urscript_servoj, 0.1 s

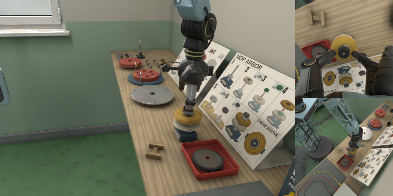R joints 31 48 21 103 -28 34 -36, 698 -180 987, 0 0 -100, 74 67 0, 48, tips 0 -37 176, 30 122 160, 0 34 178, -30 124 157. Torso joints 678. Base. Camera 137 -635 1372, 56 69 -45, 78 -62 2
servoj([0.5445, 0.8322, 0.3583, 1.8022, -0.4802, 0.5918, -0.6307])
rq_move(175)
set_thumb([0.000, -0.037, 0.176])
set_index([0.030, 0.122, 0.160])
set_middle([0.000, 0.034, 0.178])
set_ring([-0.030, 0.124, 0.157])
set_torso([0.678])
set_base([0.000, 0.000, 0.0000])

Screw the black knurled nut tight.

servoj([0.6197, 0.8577, 0.4608, 1.8023, -0.6098, 0.6258, -0.9877])
set_index([0.030, 0.126, 0.156])
set_middle([0.000, 0.035, 0.178])
set_ring([-0.030, 0.124, 0.158])
